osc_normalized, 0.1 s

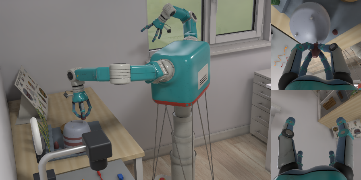R 328 -278 434, 65 1 -76, 53 72 46, 126, tips 0 -73 123, 72 0 123, 0 72 123, -72 0 123. L 336 555 186, -15 10 -98, 70 -69 -17, 20, tips 0 16 122, 16 0 122, 0 -17 123, -17 0 123. Base. Camera -674 1853 920, 44 -82 -35, -89 -46 -5

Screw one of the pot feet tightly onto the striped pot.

[0.000, 0.000, 0.000, 0.000, 0.000, 0.000, -1.00, 0.000, 0.000, 0.000, 0.000, 0.000, 0.000, 0.000, 0.000, 0.000, 0.000, 0.000, 0.000, 0.009, -0.006, -0.028, 0.021, 0.035, 0.000, 0.92, 0.000, 0.000, 0.000, 0.000, 0.000, 0.000, 0.000, 0.000, 0.000, 0.000, 0.000, 0.000, 0.000, 0.000, 0.000]
